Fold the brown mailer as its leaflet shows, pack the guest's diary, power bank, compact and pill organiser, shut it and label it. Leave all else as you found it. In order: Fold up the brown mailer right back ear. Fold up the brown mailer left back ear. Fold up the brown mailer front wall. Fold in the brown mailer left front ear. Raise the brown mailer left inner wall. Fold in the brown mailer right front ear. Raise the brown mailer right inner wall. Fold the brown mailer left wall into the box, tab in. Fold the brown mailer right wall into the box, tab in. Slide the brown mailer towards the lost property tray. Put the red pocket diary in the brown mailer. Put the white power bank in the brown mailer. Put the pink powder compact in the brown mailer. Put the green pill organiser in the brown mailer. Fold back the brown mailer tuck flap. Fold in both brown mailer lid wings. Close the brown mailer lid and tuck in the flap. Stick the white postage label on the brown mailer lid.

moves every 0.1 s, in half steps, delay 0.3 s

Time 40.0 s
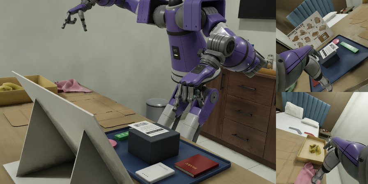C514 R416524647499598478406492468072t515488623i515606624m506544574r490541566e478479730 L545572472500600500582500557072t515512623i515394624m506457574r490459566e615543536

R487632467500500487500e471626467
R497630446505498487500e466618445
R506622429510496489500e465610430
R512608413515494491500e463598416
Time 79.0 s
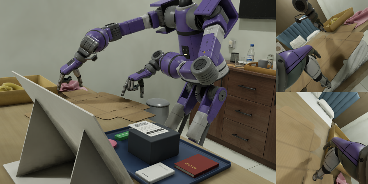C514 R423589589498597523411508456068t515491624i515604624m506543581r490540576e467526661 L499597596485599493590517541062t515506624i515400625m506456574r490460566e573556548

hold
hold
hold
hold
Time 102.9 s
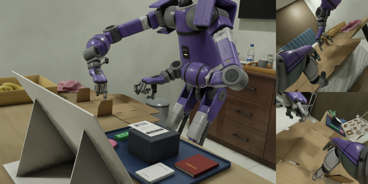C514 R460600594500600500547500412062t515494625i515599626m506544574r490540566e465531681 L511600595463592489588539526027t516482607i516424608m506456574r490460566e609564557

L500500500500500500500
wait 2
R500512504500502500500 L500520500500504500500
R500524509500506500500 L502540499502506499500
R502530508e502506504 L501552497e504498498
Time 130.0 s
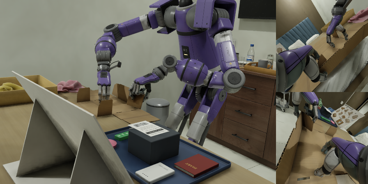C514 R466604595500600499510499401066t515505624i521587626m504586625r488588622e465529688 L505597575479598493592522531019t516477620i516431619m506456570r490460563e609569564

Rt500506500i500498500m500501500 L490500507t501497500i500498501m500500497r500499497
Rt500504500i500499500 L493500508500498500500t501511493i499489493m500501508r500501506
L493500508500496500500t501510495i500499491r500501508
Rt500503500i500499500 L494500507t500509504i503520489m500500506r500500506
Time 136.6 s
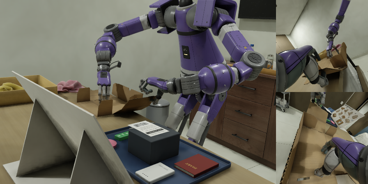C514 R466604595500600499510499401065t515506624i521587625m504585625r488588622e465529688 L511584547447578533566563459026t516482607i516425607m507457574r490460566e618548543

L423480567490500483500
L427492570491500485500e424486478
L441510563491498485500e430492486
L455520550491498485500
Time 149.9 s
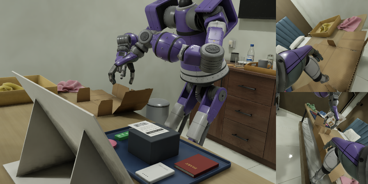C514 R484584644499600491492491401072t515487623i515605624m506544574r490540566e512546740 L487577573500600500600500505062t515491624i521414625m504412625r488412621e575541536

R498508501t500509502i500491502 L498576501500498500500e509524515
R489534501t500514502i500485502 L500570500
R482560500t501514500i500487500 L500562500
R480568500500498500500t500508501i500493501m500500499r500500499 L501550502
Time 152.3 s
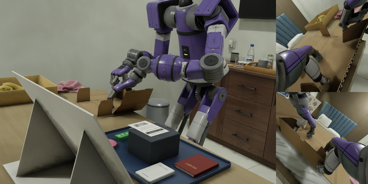C514 R479597613485598483435478428017t515523619i517567618m506544570r490540562e538578700 L486604573499600500600501506068t515495625i521411626m504414625r488412621e579552543

R504500489t506507499i500500501e494500501 Lt502486499i500509500m500501500
R504498489500502500500t502504496i499503498m500499501r500500501e496500497 Lt501496500i500504500m500498500
R504500489t501494501i502489491m500499508r500500507e504502494 Lt501500500i500502500m500497500
R502498490498502501500t497485506i503483488m500499506r500500505e498502496 Lt501502500i500501500m500497500
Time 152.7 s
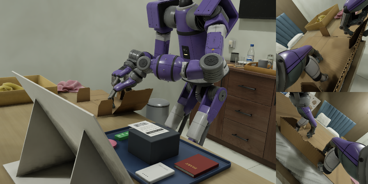C514 R480598612485598484433478429012t515526619i517562617m506545567r491540559e539578699 L486604573499600500600501507052t515484624i521416626m504419625r488412621e579552543

R501500493t498490506i503484490m500500502e491500504 Lt500503500i500499500
R500500496t498490502i500499499m500500502r500500502 Lt500504500i500498500m500498500
R503500496t500495493 Lt500505500
R505500496t501502483 Li500497500
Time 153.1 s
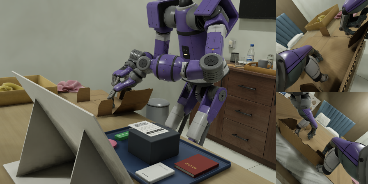C514 R481598610484597484432477430015t516517623i519550607m506543572r491540564e538579698 L486604573499600500600501506054t515485624i521417625m504415625r488412621e579552543

R505500496t501506485 Lt500506501
R503498496t500508491
Rt499500502i501496498
R501500497t500502504i502492495m500500497r500500497 Lm500499500
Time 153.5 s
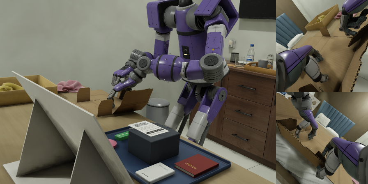C514 R482597610484597484432477430018t516515612i519552608m506543574r491540566e538579698 L486604573499600500600501506055t515486624i521417625m504414625r488412621e579552543

hold
Rt500504499i500494497m500500497r500500497 Lt500507500i500496500
Rt501508493i500497499m500500497r500500497
Rt501506494i500500501m500500497
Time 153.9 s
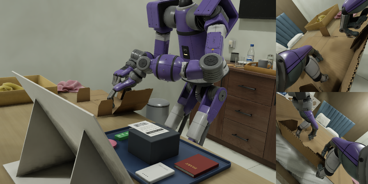C514 R482597609484597484432477430012t516518611i521547605m506543573r491540564e538579698 L486604573500600500600500506055t515486624i521417625m504414625r488412621e579552543

Rt500503496i499501502m500500497r500500497
Rt499500498r499501498
Ri500498499
Rr500501501
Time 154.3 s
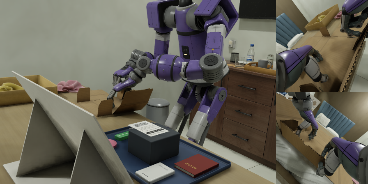C514 R482597609484597484432477430007t517523608i521546606m506543569r491540561e538579698 L486604573499600500600501506055t515486624i521417625m504414625r488412621e579552543

R496496497502498499500i500499499r500500501
R493488494502494499500t500501500i500501500r500499500
R489476496500488500500t500499500i500502501
R486462502500480500500t500498500i500502501
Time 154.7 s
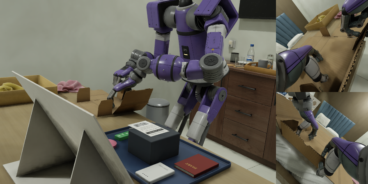C514 R482597609484597484432477430007t517522606i520546606m507543567r490541560e538579698 L486604573499600500600501506055t515486624i521417625m504414625r488412621e579552543

R484462512502474499500t500499500
R479478521505472497500
R475494532509470496500t497495500i498508500m500500502r500500501
R468498539509464496500t497487508i497519501m500500504r500500504
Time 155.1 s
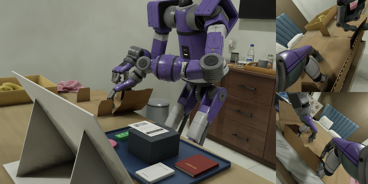C514 R480591609486597482440477423011t517520607i520549607m506543567r490540559e532578699 L486604573499600500600501506055t515486624i521417625m504414625r488412621e579552543

R466498540511462495500t499486512i497522500m500500502r500500505
R465496543512462497500t500494507i498518500m500500502r500500504
R465496543512464497500t500501500m500500504r500500503
R467498542511464495500t498504495
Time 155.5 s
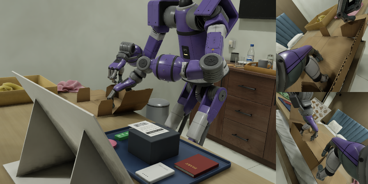C514 R475589616492599486459483410026t514512612i518562608m507543570r490540562e517573708 L486604573499600500600501506056t515486624i521417625m504414625r488412621e579552543

R468498539511464495500t501504494
R466496540512462497500t501503495
R464502546505464496500t502504495
R459514550496468495500t501504496
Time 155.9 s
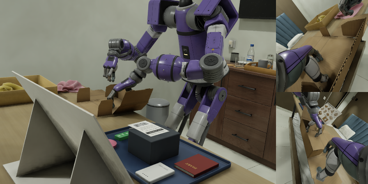C514 R469589625497600492484492402033t514511614i516575608m507543574r490540566e503563717 L486604573499600500600501506056t515486624i521417625m504414625r488412621e579552543

R457526551482476495500t501504497e510488526
R457534549469484495500e530506521
R460538543463492495500
R460540543461496496500
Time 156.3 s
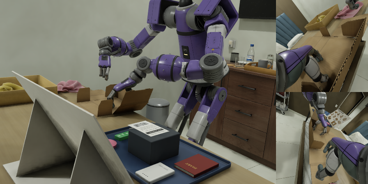C514 R461590635500600493508493401028t516516607i516575608m507543574r490540566e496554722 L486604573499600500600501506056t515486624i521417625m504414625r488412621e579552543

R464538537465498496500
R471532529472498497500
R482522517481498498500
R491510509
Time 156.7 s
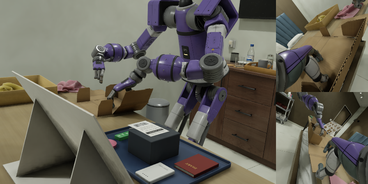C514 R453597643505594467513466407026t516518606i516575608m507543574r490540566e502557724 L486604573499600500600501506056t515486624i521417625m504414625r488412621e579552543

hold
hold
R499502498
hold
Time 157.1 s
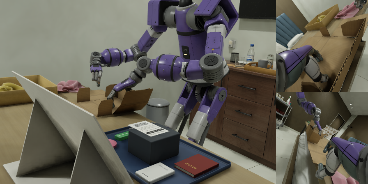C514 R450600646507590456513456411026t516518606i516575608m507543574r490540566e504560721 L486604573499600500600501506056t515486624i521417625m504414625r488412621e579552543

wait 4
R497502499
hold
hold
hold
R498522496
R499542494
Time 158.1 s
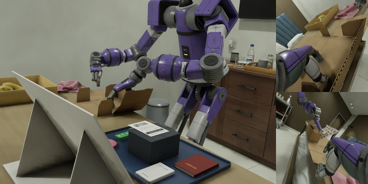C514 R450601646507590457513456411026t516518606i516575608m507543574r490540566e504560721 L486604573499600500600501506056t515486624i521417625m504414625r488412621e579552543

R501552493
R501544493501500502500
R506528489
R510512484
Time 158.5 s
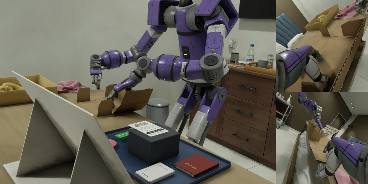C514 R450606646507590456513456411026t516518606i516575608m507543574r490540566e504561719 L486604573499600500600501506056t515486624i521417625m504414625r488412621e579552543

R514502478
R518498472
R512482479497500499500
R507462490492500497500
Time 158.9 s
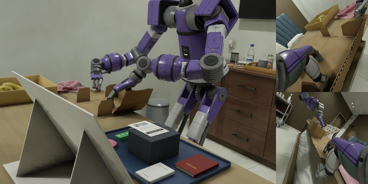C514 R452611643506590457514456411026t516518606i516575608m507543574r490540566e505564717 L486604573499600500600501506056t515486624i521417625m504414625r488412621e579552543

R501444493486500498500
R502434486481500498500
R502428475479500497500
R503424463478500495500t500501500
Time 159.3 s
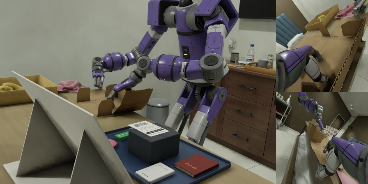C514 R454605640507588454513453413026t516518606i516575608m507543574r490540566e507564717 L486604573499600500600501506056t515486624i521417625m504414625r488412621e579552543

R505424454479498497500
R508430446484500499500
R508440437495500498500
R513448428504500500500
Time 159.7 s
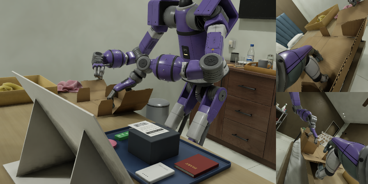C514 R455590634509580441512440421027t517518607i516575608m507543574r490540566e507564717 L486604573499600500600501506056t515486624i521417625m504414625r488412621e579552543

R517458415512500501500
R524466405517500503500
R530478400519500502500
R534494407519500502500
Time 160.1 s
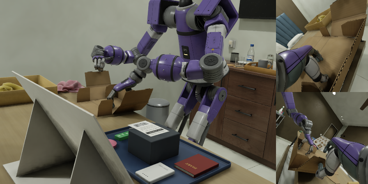C514 R457578620509579440512439422026t516518607i516575608m507543574r490540566e504565713 L486604573499600500600501506056t515486624i521417625m504414625r488412621e579552543

R535510420519500502500t499501500
R528520436518502505500
R517526461518500505500
R510528478517500503500
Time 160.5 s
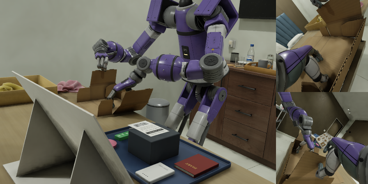C514 R464575601508587451514451414026t516518607i516575608m507543574r490540566e496564704 L486604573499600500600501506056t515486624i521417625m504414625r488412621e579552543

R506530489514500502500
R505530491512500501500
Rt501499500
R498508496t501498501
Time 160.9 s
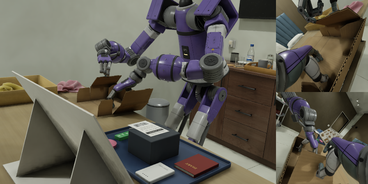C514 R468580594506593462515462409025t515520606i516575608m507543574r490540566e492564696 L486604573499600500600501506056t515486624i521417625m504414625r488412621e579552543

Rt501497501
hold
hold
R493480510504500500500
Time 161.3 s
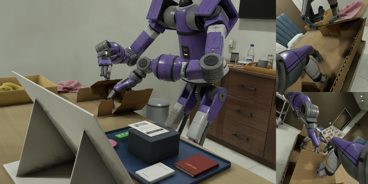C514 R468583594505594466515466407024t516520606i516575608m507543574r490540566e492564695 L486604573499600500600501506056t515486624i521417625m504414625r488412621e579552543

R483456521509500500500t500498500
R473442532512500503500t500498500
R467440538517500503500
R461450540519500502500
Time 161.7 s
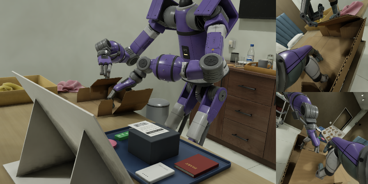C514 R467580595505595468515468406027t516518607i516575608m507543574r490540566e491563695 L486604573499600500600501506056t515486624i521417625m504414625r488412621e579552543

R456464534519500502500t500502500i500497500
R448486507516498506500t501508500i501495500
R442504474513494509500t501510500i500495500
R431512453514490511500t500504500i500495500
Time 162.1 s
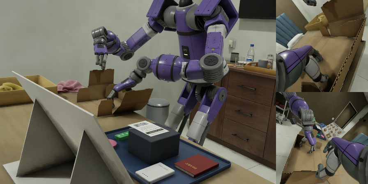C514 R460569604503598479515479403028t516517607i516575608m507543574r490540566e483556697 L486604573499600500600501506056t515486624i521417625m504414625r488412621e579552543

R422516446515488513500i500496500
R422524446514486516500
R431538453512486516500t500502500
R452558467508484516500t500500499i500499500
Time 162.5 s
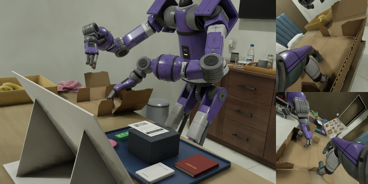C514 R447569599497599490521490403017t517524607i517569608m507543574r490540566e476550688 L486604573499600500600501506056t515486624i521417625m504414625r488412621e579552543

R476574482501482513500t501504498i501495498m500500499r500500499
R490576493498482510500t501502500i500499500m499500500r501500500
R496560497497486508500t500502500i500498500r501500500
R499536498498492505500i499502501m500500501r500500501
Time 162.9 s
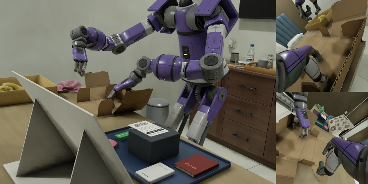C514 R435578591488599496533500405015t516525606i517567608m507543574r490540566e472543673 L486604573499600500600501506056t515486624i521417625m504414625r488412621e579552543

R500514500i500502500
hold
hold
hold
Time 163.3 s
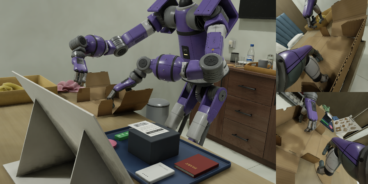C514 R434588590484599493541500409012t517527606i517565608m506543574r490540566e474546671 L486604573499600500600501506056t515486624i521417625m504414625r488412621e579552543

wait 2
R497522499t501501500
R496540497498500501500t501505499i501495499m500500498r500500499
R499546498t501501500i500498500m500501500
R499538498t500503501i500496501
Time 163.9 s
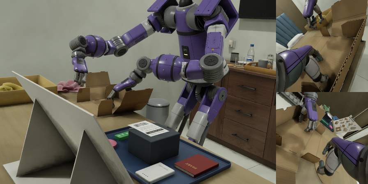C514 R434589590484598493540500409013t517527606i518567607m506543575r490540566e475547671 L486604573499600500600501506056t515486624i521417625m504414625r488412621e579552543

R499522498t500502501i500497501m500500501
Rt500503500r500500501
Rt500503498i501495498m500500499r499500500
Rt501510495i502489494m500500497r500500497
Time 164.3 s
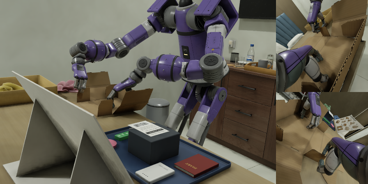C514 R434597590484598492540499409008t518531606i518563608m506544574r490540565e476549670 L486604573499600500600501506056t515486624i521417625m504414625r488412621e579552543

Rt502516491i503484490m500500497
Rt503519489i504482489m500500497r500500497
Rt502517490m500500497r500500497
Rt502518489i503482489m500500497
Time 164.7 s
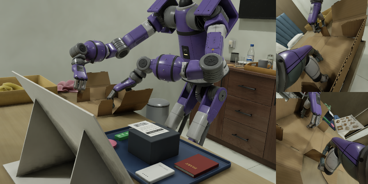C514 R434597590484598492540500409000t518538603i519554604m506544572r490540564e476549670 L486604573499600500600501506056t515486624i521417625m504414625r488412621e579552543

Rt503518488i504481487m500500497r500501497
Rt503519487i504480486m500500497r500501497
Ri504480486m500500497
Rm500500497r500501498
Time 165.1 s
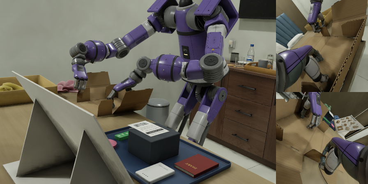C514 R434597590484598492541499409000t518540604i519555606m506544568r490540560e476549670 L486604573499600500600501506056t515486624i521417625m504414625r488412621e579552543

R498504501
R505498506502502499500
R515490513503502496500i504480485m500501499r500501499
R522484518503500496500
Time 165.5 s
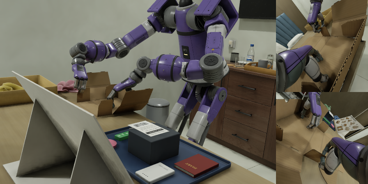C514 R434597590484598492541499409000t518540605i519554607m506544564r490542557e476549670 L486604573499600500600501506056t515486624i521417625m504414625r488412621e579552543

R529482520503500496500
R534486521
R539488522498502501500t503522484i505478483
R542496520498500505500
